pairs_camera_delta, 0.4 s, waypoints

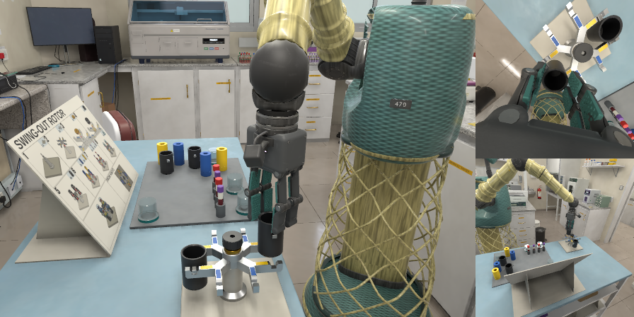R 58 90 592, -1 93 37, -67 -28 69, 42. Camera 475, 1 -93 -37

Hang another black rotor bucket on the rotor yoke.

position x=+0 y=+20 z=+8 grip=-10
